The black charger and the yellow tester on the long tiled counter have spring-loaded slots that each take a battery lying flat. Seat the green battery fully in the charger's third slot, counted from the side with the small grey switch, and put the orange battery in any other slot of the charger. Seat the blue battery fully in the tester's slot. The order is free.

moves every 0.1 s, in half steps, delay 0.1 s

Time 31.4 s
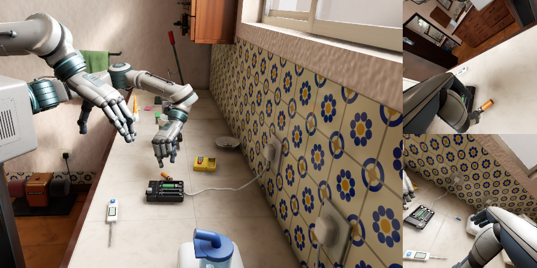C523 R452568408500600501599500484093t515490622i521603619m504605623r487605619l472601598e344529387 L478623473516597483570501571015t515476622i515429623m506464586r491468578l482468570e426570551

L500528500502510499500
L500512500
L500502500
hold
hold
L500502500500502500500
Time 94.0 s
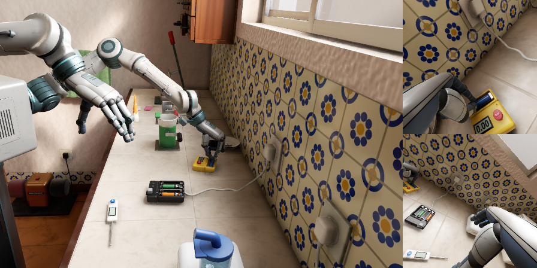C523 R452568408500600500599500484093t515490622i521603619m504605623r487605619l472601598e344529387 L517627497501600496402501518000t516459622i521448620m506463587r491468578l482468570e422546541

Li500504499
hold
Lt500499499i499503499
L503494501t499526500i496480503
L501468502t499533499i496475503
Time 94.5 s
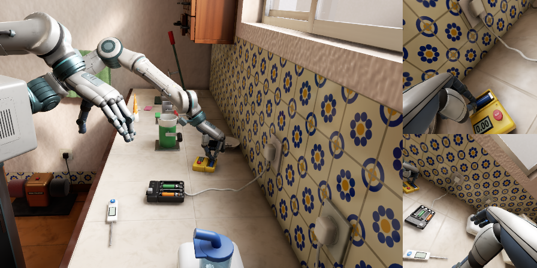C523 R452567408500600501599500484093t515490622i521603619m504605623r487605619l472601598e344529387 L517627497501600496402501518000t516459621i521447620m506463587r491468578l482468570e422545541

L489440501t499526500
L466426504t500507500i497491500e465468529
L452430506t500497501
L447446511i498499500
L461468506
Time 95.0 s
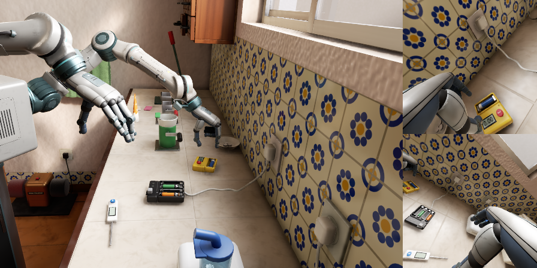C523 R452567408500600501599500484093t515490622i521603619m504605623r487605619l472601598e344529387 L511613497501600496402502518027t515485622i516423623m506463587r491468578l482468570e415539546

L481488503
hold
hold
hold
hold
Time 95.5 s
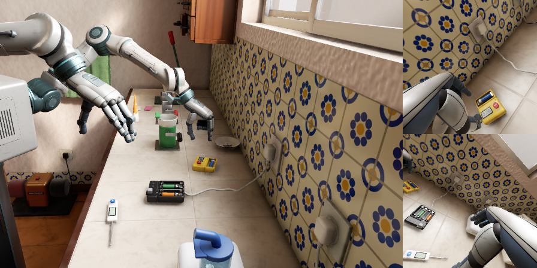C523 R452568408500600501599500484093t515490622i521603619m504605623r487605619l472601598e344529387 L506609498501600496402501518025t515483622i515422623m506463587r491468578l482468570e410536549

hold
hold
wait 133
L523508493501500502500t500499500i500497500
L547518483502500504500t500490500i500506500
L559532479i500506500
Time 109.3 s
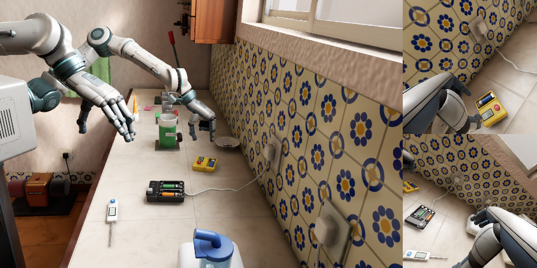C523 R452567408500600500599500484093t515490622i521603619m504605623r487605619l472601598e344529387 L509610497500600496402500518025t515482622i515421623m506463587r491468578l482468570e412537548

L555542481t500496500i500505500
L544546485t500500499i500506500
L529544487t501497499i501511499m500501499
L515538495t500498500i500504500m500501500e517522489
L506530499t500496499i500506499m500500499e508514498
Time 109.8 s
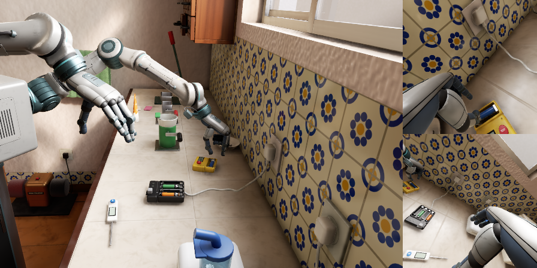C523 R452568408500600500599500484093t515490622i521603619m504605623r487605619l472601598e344529387 L521622493498600497402499518009t515473622i516435623m506464586r491468578l482468570e424546537

L500516500t499500500i499497500m500499500e503506501
hold
Lt500501501m500500501
hold
hold
L504504500
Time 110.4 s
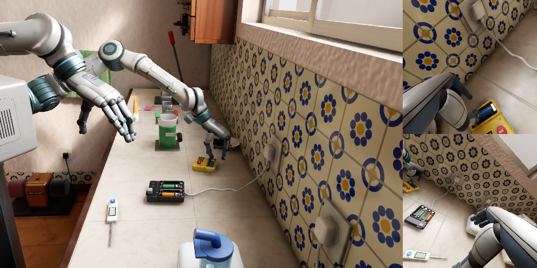C523 R452568408500600501599500484093t515490622i521603619m504605623r487605619l472601598e344529387 L521624493499600497402500518011t515473622i515432623m506463587r491468578l482468570e424547537

L506508499
L505510497
L502510499
L500510500
L500512500
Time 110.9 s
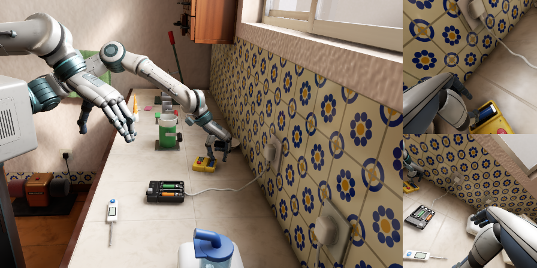C523 R452568408500600501599500484093t515490622i521603619m504605623r487605619l472601598e344529387 L522626493499600497402499518010t515473622i515432623m506463587r491468578l482468570e425548537

L500512500
L500516500
L502522499
L503526501
L503504501
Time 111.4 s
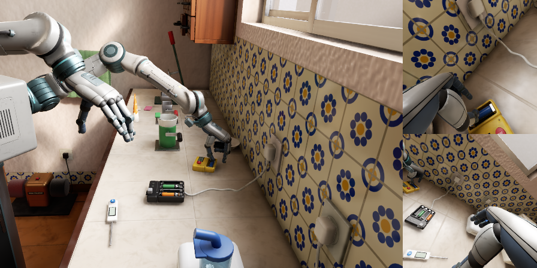C523 R451567408500600500599500484093t515490622i521603619m504605623r487605619l472601598e344529387 L522627493499600496402500518010t514473622i515432623m506463587r491468578l482468570e426549536

hold
Lt501501501
hold
hold
Lt501500500
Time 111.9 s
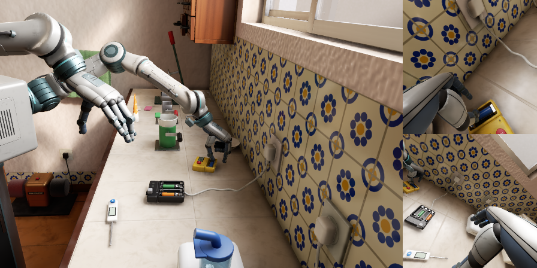C523 R452567408500600501599500484093t515490622i521603619m504605623r487605619l472601598e344529387 L522627493499600497402499518010t515473622i515432623m506463587r491468578l482468570e426549536

hold
L500508500t501500500
L498510501
L498512501
L498512501
L498514501
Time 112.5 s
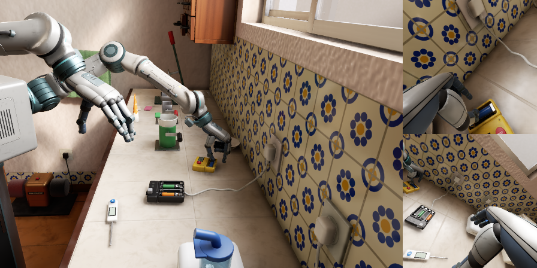C523 R452567408500600500599500484093t515490622i521603619m504605623r487605619l472601598e344529387 L522627493499600496402500518009t515472622i515432623m506463587r491468578l482468570e425548536

L496514502t501502501
L496514500t501503501
L496514500
Lt501505502
L498514501t501507502
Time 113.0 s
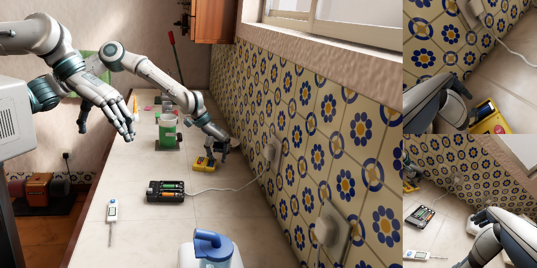C523 R452567408500600501599500484093t515490622i521603619m504605623r487605619l472601598e344529387 L521627493499600496402500518006t515469621i515432623m506463587r491468578l482468570e425548537

Lt501508502
Lt501509502
Lt501510503
L496514502t501511503
L495514503
L493516504t501513503
L493516504
L493516504t501514504
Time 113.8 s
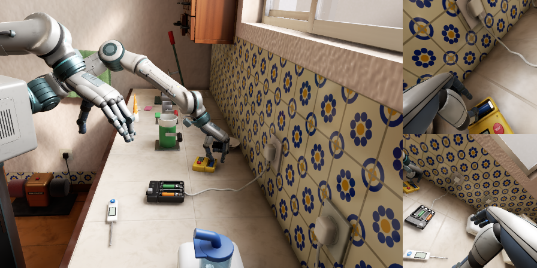C523 R452567408500600501599500484093t515490622i521603619m504605623r487605619l472601598e344529387 L520627493499600496402500518006t516469621i515432623m506463587r491468578l482468570e424547537

L493516504t500515504
hold
Lt499510502
hold
hold
L498476501t499520500i500490500
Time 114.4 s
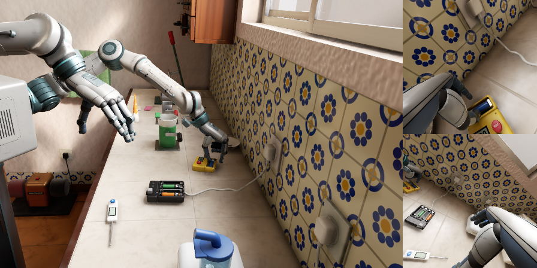C523 R452567408500600501599500484093t515490622i521603619m504605623r487605619l472601598e344529387 L519627493499600496402500518011t516474623i515432623m506463587r491468578l482468570e424547537

L493450504t498522499
L471426505t499512498
L446420509t500496499
L432426512t500491500e443454542
L432446512t500492500e445464541
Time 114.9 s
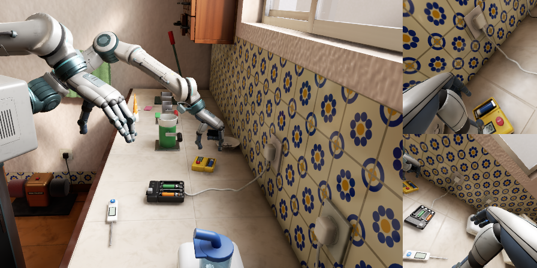C523 R452568408500600501599500484093t515490622i521603619m504605623r487605619l472601598e344529387 L513614495499600496402500518033t515491622i515423623m506464587r491468578l482468570e417539542

L459474507
L486492503
hold
hold
hold
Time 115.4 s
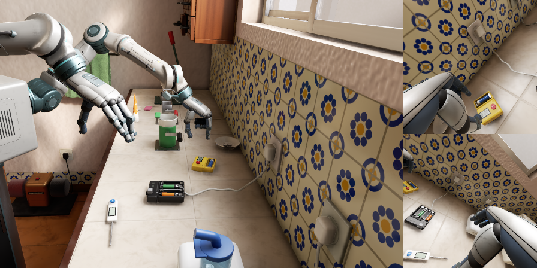C523 R452568408500600501599500484093t515490622i521603619m504605623r487605619l472601598e344529387 L504606496499600497402500518025t515483622i515422623m506464587r491468578l482468570e409534547

hold
hold
hold
hold
hold
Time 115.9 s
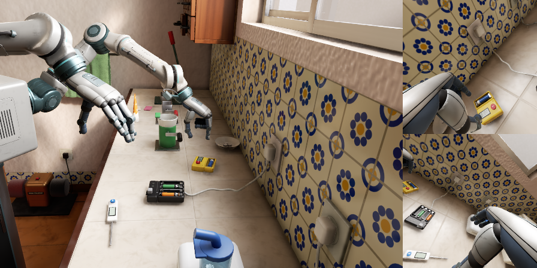C523 R452568408500600501599500484093t515490622i521603619m504605623r487605619l472601598e344529387 L504606496499600497402500518025t515483622i515422623m506464587r491468578l482468570e409534547

hold
hold
hold
hold
hold
